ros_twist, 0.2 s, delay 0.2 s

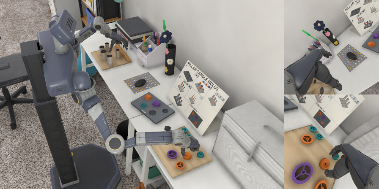R 554 -485 63, 0 0 -100, 95 32 0, 53, tips 15 13 125, 24 81 126, 6 81 125, -10 41 66, -21 39 60. L 416 324 287, 0 0 -100, -100 0 0, 96, tips 15 12 123, 23 -106 124, 6 -106 125, -10 -40 66, -22 -39 60. Base. Camera -19 -1336 1323, 26 72 -65, 94 -35 -1

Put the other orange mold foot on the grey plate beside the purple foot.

right_twist: {linear: {x: 0.001, y: 0.001, z: -0.063}, angular: {x: 0.00, y: 0.00, z: 0.00}}
right_gripper: {position: 0.048}
right_thumb: {thumb_x: 0.000, thumb_y: 0.000, thumb_z: 0.000}
right_index: {index_x: 0.000, index_y: -0.011, index_z: -0.001}
right_middle: {middle_x: 0.000, middle_y: -0.006, middle_z: 0.000}
right_ring: {ring_x: 0.000, ring_y: 0.000, ring_z: 0.000}
right_little: {little_x: 0.000, little_y: 0.000, little_z: 0.000}
left_twist: {linear: {x: 0.000, y: 0.000, z: 0.000}, angular: {x: 0.00, y: 0.00, z: 0.00}}
left_gripper: {position: 0.096}
left_thumb: {thumb_x: 0.000, thumb_y: 0.000, thumb_z: 0.000}
left_index: {index_x: 0.000, index_y: 0.000, index_z: 0.000}
left_middle: {middle_x: 0.000, middle_y: 0.000, middle_z: 0.000}
left_ring: {ring_x: 0.000, ring_y: 0.000, ring_z: 0.000}
left_little: {little_x: 0.000, little_y: 0.000, little_z: 0.000}
cmd_vel: {linear: {x: 0.000, y: 0.000}, angular: {z: 0.00}}
